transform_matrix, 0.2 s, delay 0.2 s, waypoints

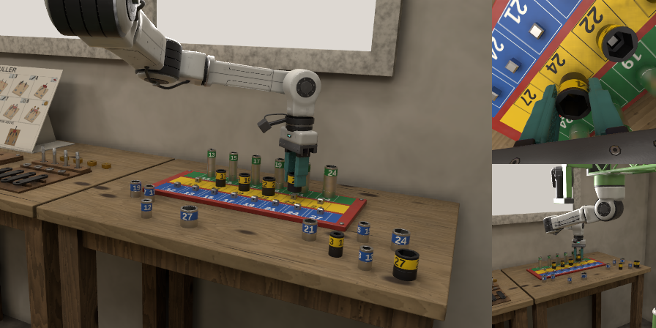R 827 -166 50, 0 0 -100, 63 78 0, 35. Base. Camera -248 -522 356, 88 40 -24, 42 -91 4
matrix: -0.775 0.631 -0.003 0.827 0.631 0.775 0.003 -0.166 0.005 0.000 -1.000 0.050; gripper: 0.035
base: 0.000 0.000 0.000

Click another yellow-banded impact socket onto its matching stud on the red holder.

matrix: -0.778 0.628 -0.001 0.827 0.628 0.778 -0.002 -0.166 0.000 -0.003 -1.000 0.040; gripper: 0.000
base: 0.000 0.000 -0.001
